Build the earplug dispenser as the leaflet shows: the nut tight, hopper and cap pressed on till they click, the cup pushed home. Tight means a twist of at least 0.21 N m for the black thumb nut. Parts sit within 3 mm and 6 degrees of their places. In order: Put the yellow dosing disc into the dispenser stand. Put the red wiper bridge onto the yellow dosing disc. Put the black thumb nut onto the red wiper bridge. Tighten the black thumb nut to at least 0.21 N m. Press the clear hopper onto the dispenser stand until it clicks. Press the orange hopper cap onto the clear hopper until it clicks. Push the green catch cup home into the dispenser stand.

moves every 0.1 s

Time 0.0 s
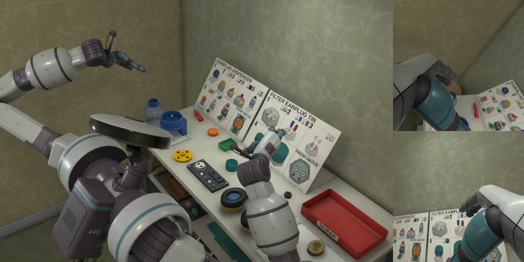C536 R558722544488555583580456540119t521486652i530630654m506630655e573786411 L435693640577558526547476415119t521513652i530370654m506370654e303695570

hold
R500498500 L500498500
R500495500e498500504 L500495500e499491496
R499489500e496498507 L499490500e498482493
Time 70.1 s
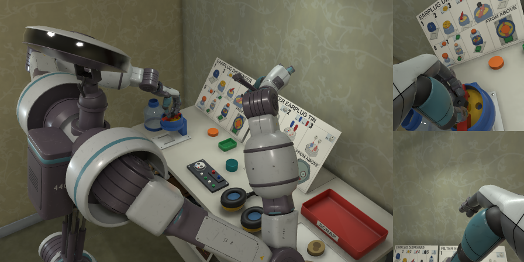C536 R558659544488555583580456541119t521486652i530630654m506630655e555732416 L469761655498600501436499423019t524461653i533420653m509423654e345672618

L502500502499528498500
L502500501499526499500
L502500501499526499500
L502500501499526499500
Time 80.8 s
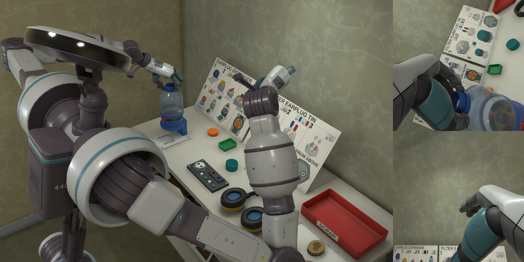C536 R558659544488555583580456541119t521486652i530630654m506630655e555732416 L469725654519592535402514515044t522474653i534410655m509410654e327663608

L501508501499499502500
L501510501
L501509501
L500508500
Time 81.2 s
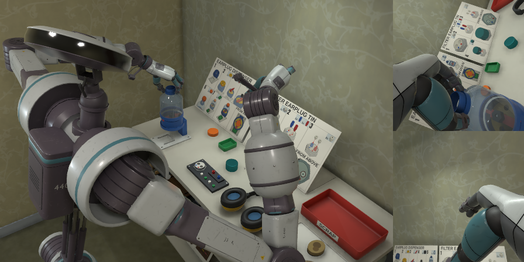C536 R558659544488555583580456541119t521486652i530630654m506630655e555732416 L470729655517592534402513514044t522474653i534410655m509410654e328664609

L500509499
L500510500
L500511500
L500512500
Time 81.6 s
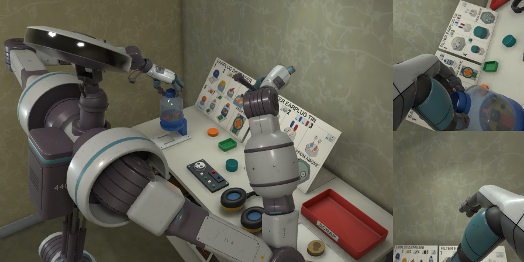C536 R558659544488555583580456541119t521486652i530630654m506630655e555732416 L469734655517592534402513514044t522474653i534410655m509410654e329664610

L500513500
L500512500
L500511500
L500511499
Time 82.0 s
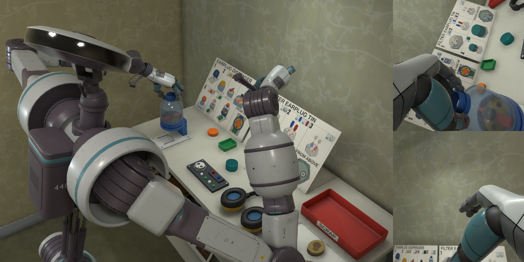C536 R558659544488555583580456541119t521486652i530630654m506630655e555732416 L469738655517592535402513514044t522474653i534410655m509410654e329665610

L500511499
L499511500
L499514500t505463489m499517495
L500516501
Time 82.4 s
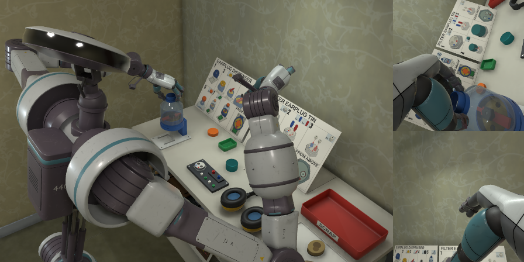C536 R558659543488555583580456541119t521486652i530630654m506630655e555732416 L469740654518592536402514514044t520474653i534410654m509410654e329665610

L500516501
hold
L500514501
L500509501
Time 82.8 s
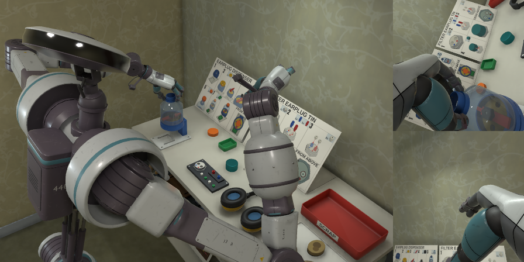C536 R558659543488555583580456541119t521486652i530630654m506630655e555732416 L469740654518592536402514514043t520474653i534410654m508410654e329665610

L500504501
L501500501
L501497501t504464490m500518495
hold
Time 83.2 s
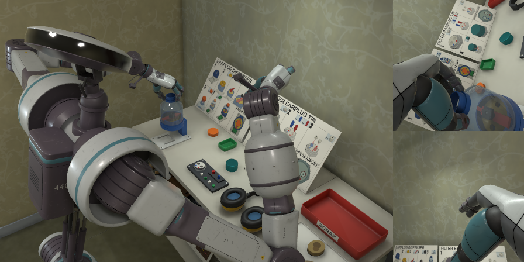C536 R558659544488555583580456541119t521486652i530630654m506630655e555732416 L469739654517592535402513514044t521475653i534410654m509411654e329665610

L500497500
hold
L500498500
hold
L500499500t501481496i499509498m499509497
L500501500t499500500i499500500m500501500
L500502500t500501500i500499500m500499500
hold
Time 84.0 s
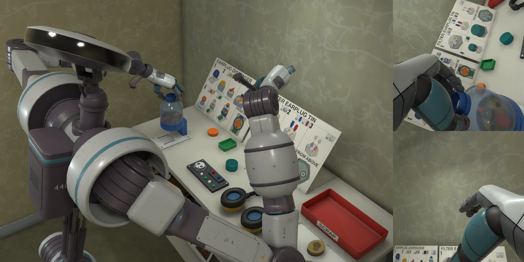C536 R558659544488555583580456541119t521486652i530630654m506630655e555732416 L470739654517592535402513514048t521478654i535409655m509410655e329665610

Lt500499500i500499500m500499500
Lt500500499i500499500m500499500
Lt500504500i500495500m500495500
Lt500508500i499491500m500491500
Lt500507500i499491500m500490500
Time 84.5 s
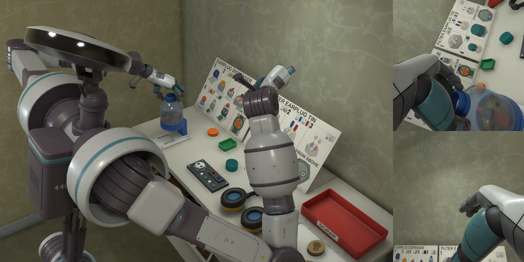C536 R558659544488555583580456541119t521486652i530630654m506630655e555732416 L469739655517592535402513514060t521483653i534402655m510402655e329665610

Lt500503500i499496500m500496500
L500499499t500499500i500501500
L499490498t500501500i500499500m500499500
L499480497
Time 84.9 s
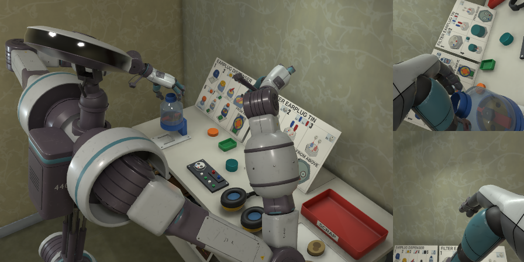C536 R558659544488555583580456541119t521486652i530630654m506630655e555732416 L469737654517592535402513514065t521484653i534400655m510399655e329665610

L503472498499495499500
L509472500498489498500
L515475502498484498500
L519479503498481497500
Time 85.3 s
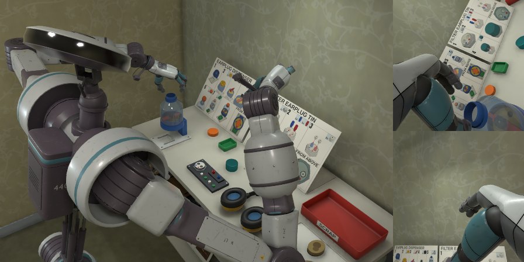C536 R558659544488555583580456541119t521486652i530630654m506630655e555732416 L473726654513593535401515498067t521485653i534398655m510398655e330664610

L521484504497480497500
L523487505497480496500
L524493506498480497500e527505515
L525497506498480497500
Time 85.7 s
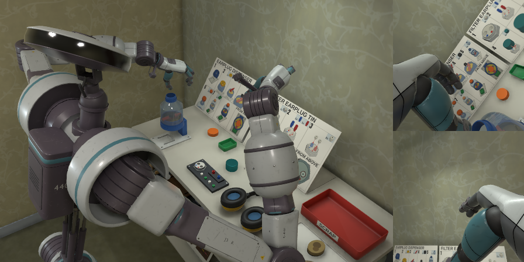C536 R558659544488555583580456541119t521486652i530630654m506630655e555732416 L482722656508594534406519470067t521485653i534398655m510398655e338667615

L525502506498480497500
L525508505498479497500
L523514505498480497500
L522516505498480497500
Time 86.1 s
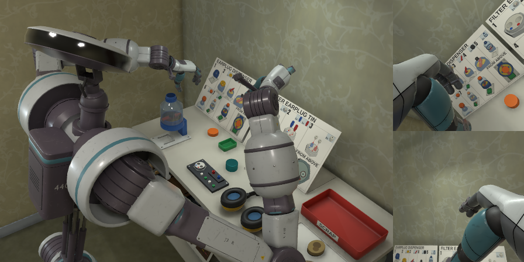C536 R558659544488555583580456541119t521486652i530630654m506630655e555732416 L491725658503595531420521444067t521485653i534398655m510398655e351670621

L520518505498480497500
L519520504498480497500
L517521503498480497500
L516522504498480497500
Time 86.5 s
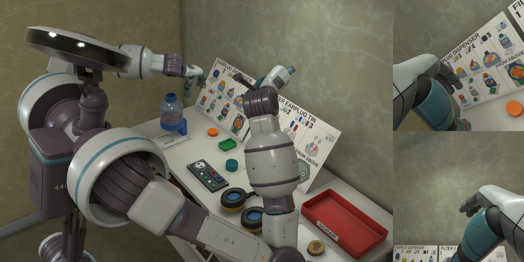C536 R558659544488555583580456541119t521486652i530630654m506630655e555732416 L498733660499596528439522424067t521485653i534398655m510398655e365676625

L515524504497479498500
L514524504497479498500e537514505
L514524503498480498500e536513503
L513524503498480498500e535514502
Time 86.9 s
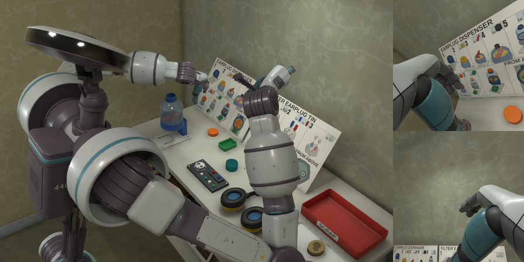C536 R558659544488555583580456541119t521486652i530630654m506630655e555732416 L504741661496597523464520409067t521485653i534398655m510398655e379682626

L512526502497480498500
L511526503497480498500
L511525504498480497500
L511525503498480497500
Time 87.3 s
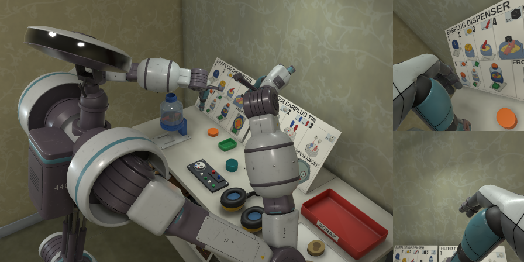C536 R558659544488555583580456541119t521486652i530630654m506630655e555732416 L508751662494598518492517402067t521485653i534398655m510398655e392689626

L510526502498480498500
L510524502497480498500e533515495
L509526503497480498500e532514494
L509525503497480497500e531515493
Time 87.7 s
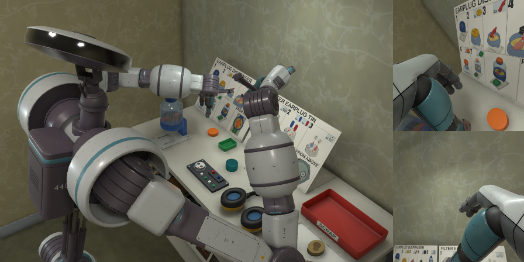C536 R558659544488555583580456541119t521486652i530630654m506630655e555732416 L512761663494599512520513403067t521485653i534398655m510398655e405695624

L509526503498480497500e531517491
L509525502498480497500
L508525502498480498500
L508525502497480498500
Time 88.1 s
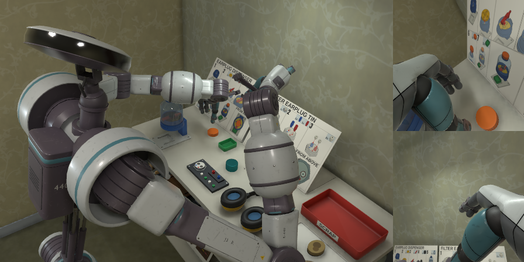C536 R558659544488555583580456541119t521486652i530630654m506630655e555732416 L516771664495600507547508412067t521485653i534398655m510398655e417702620

L508526503497480497500
L508526502498480497500
L507524503498481497500
L507524502498482497500e528510487
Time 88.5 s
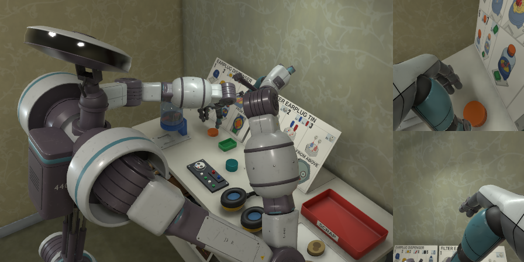C536 R558659544488555583580456541119t521486652i530630654m506630655e555732416 L519781665499600501570502428067t521485653i534398655m510398655e428709614

L505522502498485498500e522507489
L503519501499491499500
L501512500500496500500
hold
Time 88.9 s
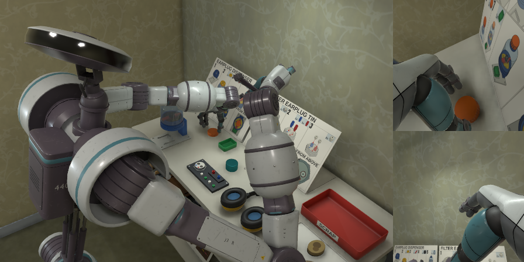C536 R558659544488555583580456541119t521486652i530630654m506630655e555732416 L521788665500600500578500437067t521485653i534398655m510398655e435712611

hold
hold
hold
L503508500
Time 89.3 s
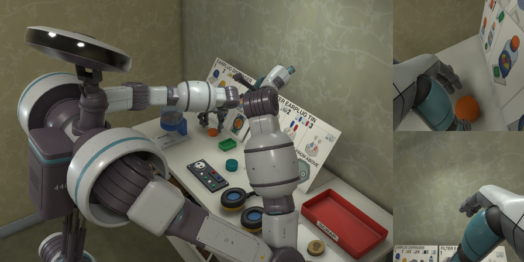C536 R558659544488555583580456541119t521486652i530630654m506630655e555732416 L521788665500600500578500437067t521485653i534398655m510398655e435712611

L506515500
L506519499
L503515500
L500509500
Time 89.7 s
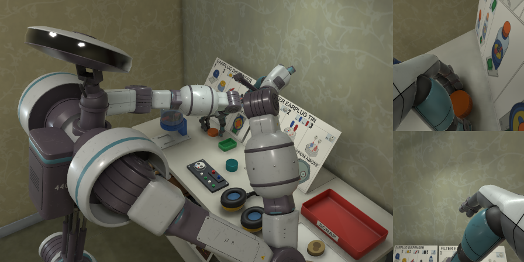C536 R558659544488555583580456541119t521486652i530630654m506630655e555732416 L522794665500600500578500437067t521485653i534398655m510398654e439714608

L499504500
hold
Lm499499500
hold
L500501500t500496500i500504500m499503500
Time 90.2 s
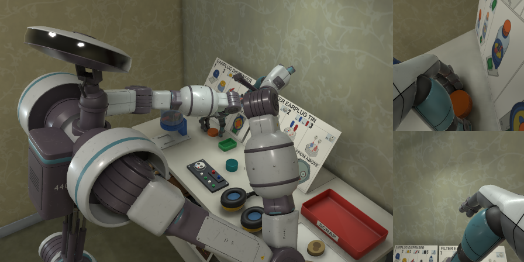C536 R558659544488555583580456541119t521486652i530630654m506630655e555732416 L522794665500600500578500437066t521485653i534398655m509398654e439714608

L500500500t500493500i500507500m500507500
Lt500490500i500510500m500511500
Lt500489500i500511500m500511500
Lt500490500i500511500m500511500
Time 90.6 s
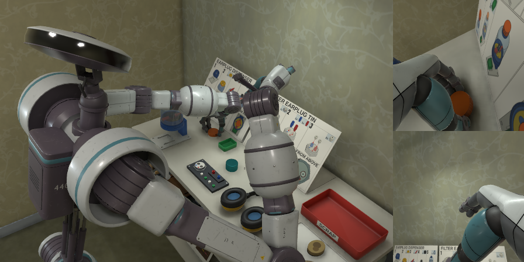C536 R558659544488555583580456541119t521486652i530630654m506630655e555732416 L522794665500600500578500437049t521478654i534409655m509408655e439714608

Lt500501500i499500500m501500500
Lt501487498i499504499m500504498
Lt503472493i499510497m499510496
Lt504463490i499517496m499516495
hold
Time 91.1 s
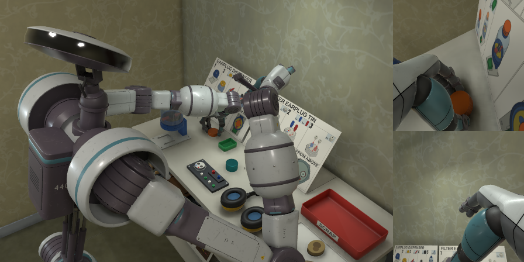C536 R558659544488555583580456541119t521486652i530630654m506630655e555732416 L522794665500600500578500437046t522475653i534409655m509409654e439714608

L499495500t503465490i498520495m500519494
L499486500500502500500
L496474500500507500500
L492466499500513500500e469484519
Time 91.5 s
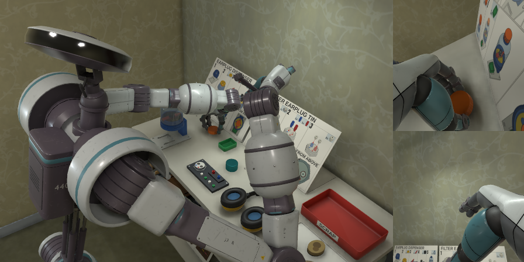C536 R558659544488555583580456541119t521486652i530630654m506630655e555732416 L522789665500600501575500434046t521475653i535410654m509409654e436713610

L488462498499518500500e460481522
L487461498499520500500e458480521
L486461497499521500500e458480518
L486462497499521500500e459479516
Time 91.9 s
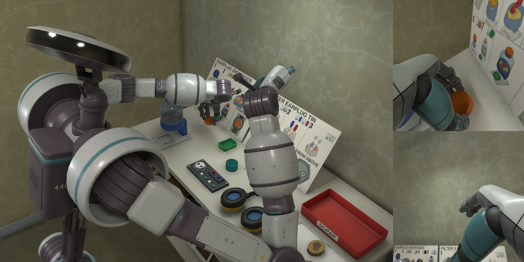C536 R558659544488555583580456541119t521486652i530630654m506630655e555732416 L517774664500600501555500417046t521475653i535410654m509409654e420705618

L486461498499520500500e460478514
L485462498499520500500e461479513
L484462497500520500500e460479511
L483462497500521500500e459478509
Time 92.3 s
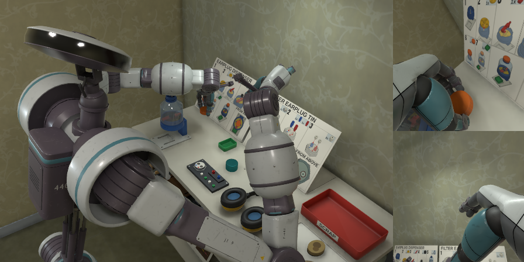C536 R558659544488555583580456541119t521486652i530630654m506630655e555732416 L511759663500600501530501404046t521475653i535410654m509409654e404696624

L482462497499521500500e459478507
L481463496499520500500e459478505
L480465496499520500500
L479464496499520499500
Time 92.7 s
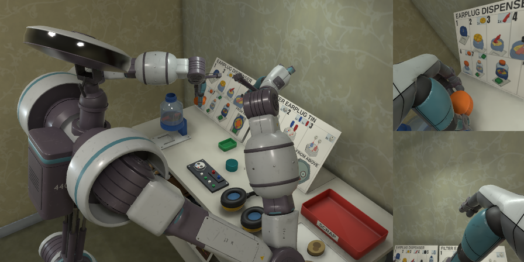C536 R558659544488555583580456541119t521486652i530630654m506630655e555732416 L503744661500600501501501400046t521475653i535410654m509409654e388688626

L477466496499521500500
L475467496499521500500
L472470496499520500500
L470472495499520499500
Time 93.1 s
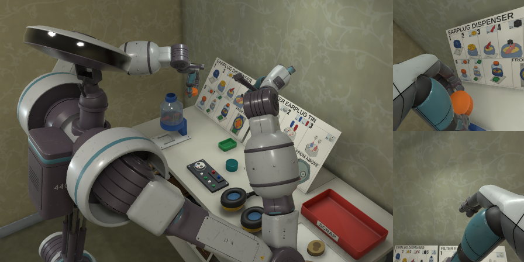C536 R558659544488555583580456541119t521486652i530630654m506630655e555732416 L493731659499600500473500404046t521475653i535410654m509409654e370680625

L467478494499520499500
L464484494499521500500
L462494494499520500500
L463503494499520500500
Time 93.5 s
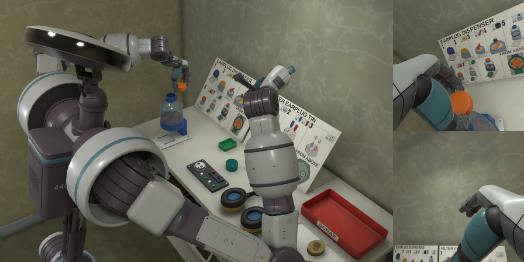C536 R558659544488555583580456541119t521486652i530630654m506630655e555732416 L479724657499600500447500415046t521475653i535410654m509409654e350673620

L468511495499517500500
L478514497499512499500
L488513499499507499500
hold
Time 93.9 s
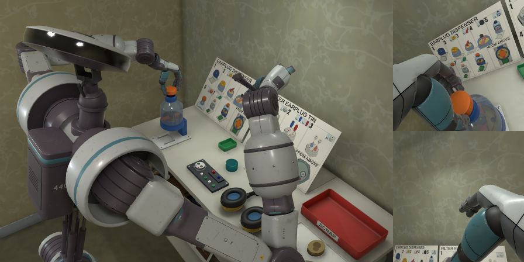C536 R558659544488555583580456541119t521486652i530630654m506630655e555732416 L470729655500600500432500427046t521475653i535410654m509409654e338668615

hold
hold
hold
L500502499
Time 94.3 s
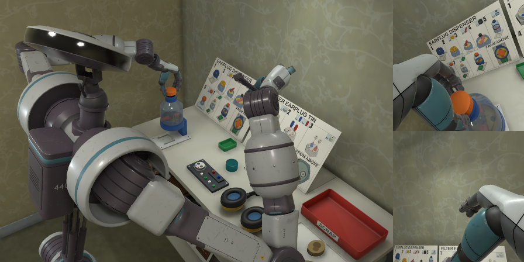C536 R558659544488555583580456541119t521486652i530630654m506630655e555732416 L470729655500600500432500427046t521475653i535410654m509409654e337668615

L501504499500500501500
L501506499
L501506500
L500507500
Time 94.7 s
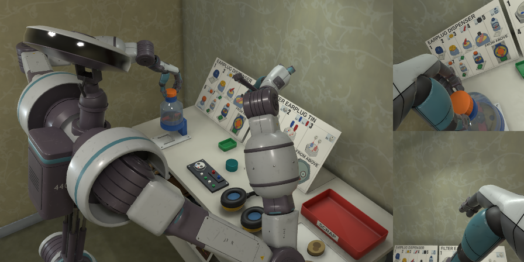C536 R558659544488555583580456541119t521486652i530630654m506630655e555732416 L470731655499600500432499427046t521475653i535410654m509409654e338669615

L500507500
L500507500
L500508500
L499511499
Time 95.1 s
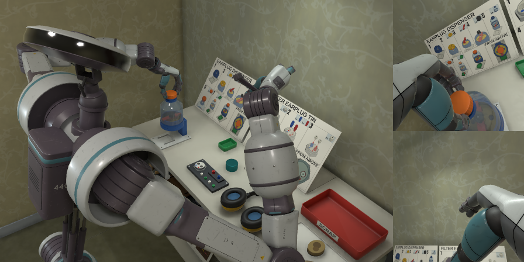C536 R558659544488555583580456541119t521486652i530630654m506630655e555732416 L470734655499600500432499427046t521475653i535410654m509409654e338669615

L499510499
L499509499
L499509499
L499510500
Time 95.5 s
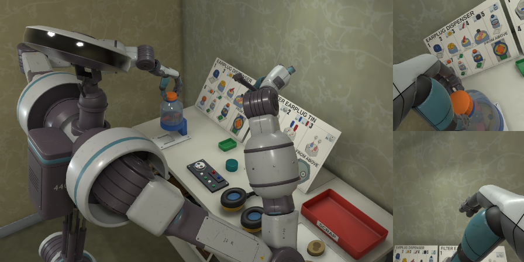C536 R558659544488555583580456541119t521486652i530630654m506630655e555732416 L470736655500600500432500427045t521475653i535410654m509409654e338670615

L499510499
L499510499
L499509499
L499506499
L499502499
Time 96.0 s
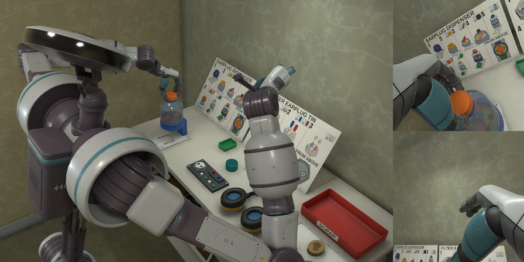C536 R558659544488555583580457541119t521486652i530630654m506630655e555732416 L470736655500600500432500427045t521475653i535410654m509409654e338670615

L499500499
L499498499
L499497499
hold
hold
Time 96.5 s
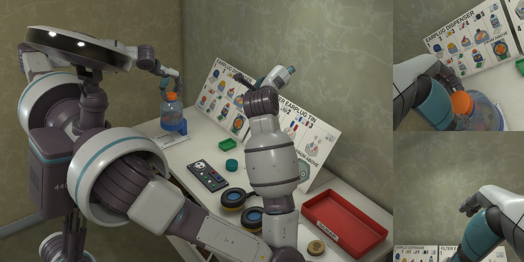C536 R558659544488555583580456541119t521486652i530630654m506630655e555732416 L470736655499600500432500427045t521475653i535410654m509409654e338670615

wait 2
L499500499t502481497i498510499m499510498
L500501499t499500500i500501500m500501500
Lt500501500i500499500m500499500
hold
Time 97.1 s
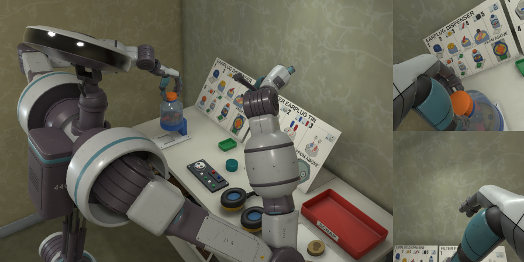C536 R558659544488555583580456541119t521486652i530630654m506630655e555732416 L470736655499600500432500427050t521477653i535408655m509407655e338670615

Lt501500500
Lt500501500i500499500m500499500
Lt500505500i500496500m500496500
Lt500509500i499491500m500491500
Lt500507500m500491500
Lt500503500i499496500m500496500
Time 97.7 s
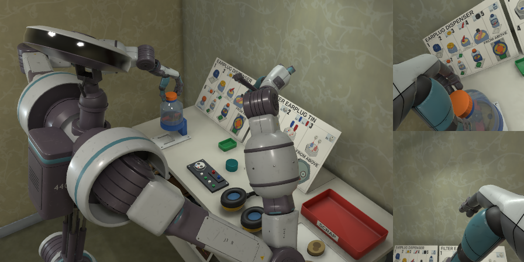C536 R558659544488555583580456541119t521486652i530630654m506630655e555732416 L470736655499600500432499427065t521485653i534400655m509399655e339670615

Lm500501500
L500495501t501497500m500501500
L500486500t501493500i500502500m500502500
L505477498502497498500t500499500
